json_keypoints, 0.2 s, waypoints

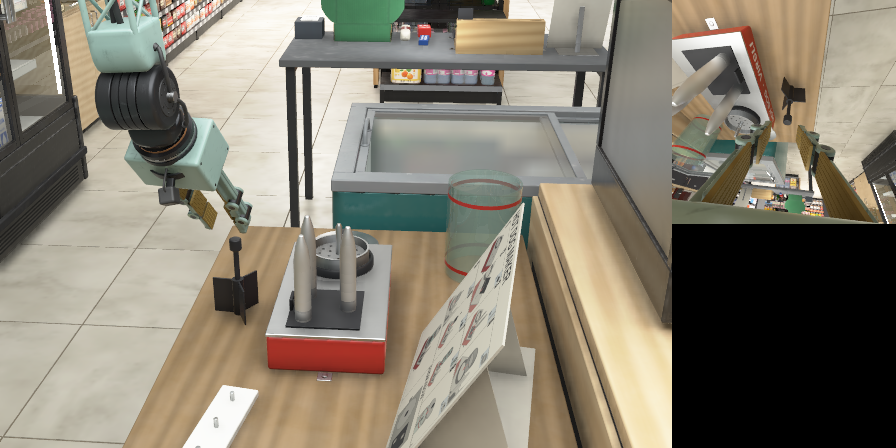R 414 -474 214, 61 -16 -77, 23 97 -2, 50. Camera -834 -767 774, 91 8 -41, 8 -100 -1
{"arm": {"points": [340.7, -454.9, 306.5, 406.3, -508.5, 214.6, 422.7, -440.4, 213.3]}}

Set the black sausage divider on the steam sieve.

{"arm": {"points": [341.2, -453.8, 294.2, 407.7, -503.8, 200.9, 422.3, -435.2, 200.9]}}
